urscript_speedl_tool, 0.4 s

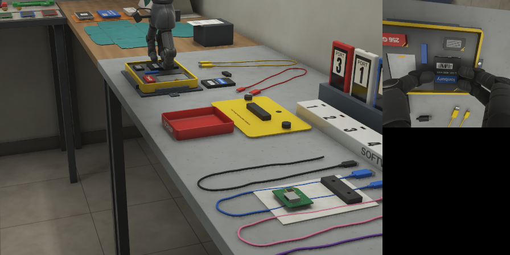R -84 394 1457, -3 100 5, -32 -6 95, 47, tips 0 -35 159, 15 34 161, -15 34 161. Base. Camera 1278, 0 37 93, 100 1 0

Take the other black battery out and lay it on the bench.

speedl(in_tool([0.002, 0.007, -0.009, 0.11, -0.02, 0.00]), a=5)
rq_move(202)
set_thumb([0.000, 0.005, -0.002])
set_index([0.000, -0.003, 0.000])
set_middle([0.000, -0.005, -0.003])
set_base([0.000, 0.000, 0.000])
